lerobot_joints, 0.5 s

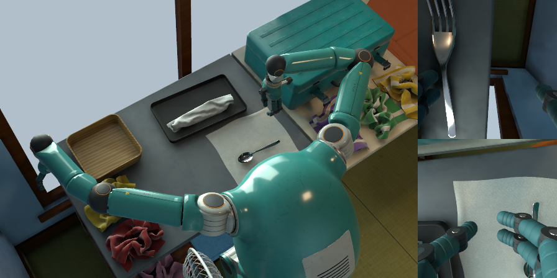R joints 105 83 -60 128 104 -94 -108, 405 -216 882, -3 1 -100, -100 2 3, 22, tips 0 -20 146, 12 19 147, -12 19 147. L joints 100 80 -77 46 -78 83 81, 586 570 799, 0 0 -100, -4 100 0, 110, tips 0 65 146, 12 -63 147, -12 -63 147. Torso joints 351. Base. Camera -403 595 2466, 43 -29 -85, -53 -85 2
{"right_j1.pos": 105.2, "right_j2.pos": 82.7, "right_j3.pos": -60.0, "right_j4.pos": 127.9, "right_j5.pos": 103.6, "right_j6.pos": -93.5, "right_j7.pos": -107.6, "right_grip.pos": 17, "right_thumb_x.pos": 0.0, "right_thumb_y.pos": -20.0, "right_thumb_z.pos": 145.7, "right_index_x.pos": 11.5, "right_index_y.pos": 18.8, "right_index_z.pos": 146.5, "right_middle_x.pos": -11.5, "right_middle_y.pos": 18.7, "right_middle_z.pos": 146.6, "left_j1.pos": 99.6, "left_j2.pos": 79.6, "left_j3.pos": -77.4, "left_j4.pos": 46.0, "left_j5.pos": -78.4, "left_j6.pos": 83.5, "left_j7.pos": 81.3, "left_grip.pos": 88, "left_thumb_x.pos": 0.0, "left_thumb_y.pos": 64.6, "left_thumb_z.pos": 145.8, "left_index_x.pos": 11.5, "left_index_y.pos": -63.0, "left_index_z.pos": 146.5, "left_middle_x.pos": -11.5, "left_middle_y.pos": -62.7, "left_middle_z.pos": 146.6, "t1.pos": 350.6, "forward.pos": 0.0, "left.pos": 0.0, "turn_left.pos": 0.0}

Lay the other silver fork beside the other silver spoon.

{"right_j1.pos": 105.2, "right_j2.pos": 82.7, "right_j3.pos": -60.0, "right_j4.pos": 127.9, "right_j5.pos": 103.6, "right_j6.pos": -93.5, "right_j7.pos": -107.7, "right_grip.pos": 17, "right_thumb_x.pos": 0.0, "right_thumb_y.pos": -19.8, "right_thumb_z.pos": 145.8, "right_index_x.pos": 11.5, "right_index_y.pos": 19.0, "right_index_z.pos": 146.9, "right_middle_x.pos": -11.5, "right_middle_y.pos": 18.7, "right_middle_z.pos": 147.0, "left_j1.pos": 99.5, "left_j2.pos": 80.0, "left_j3.pos": -77.4, "left_j4.pos": 47.0, "left_j5.pos": -78.8, "left_j6.pos": 83.0, "left_j7.pos": 81.4, "left_grip.pos": 68, "left_thumb_x.pos": 0.0, "left_thumb_y.pos": 51.6, "left_thumb_z.pos": 145.9, "left_index_x.pos": 11.5, "left_index_y.pos": -50.4, "left_index_z.pos": 146.5, "left_middle_x.pos": -11.5, "left_middle_y.pos": -50.2, "left_middle_z.pos": 146.6, "t1.pos": 350.6, "forward.pos": 0.0, "left.pos": 0.0, "turn_left.pos": 0.0}
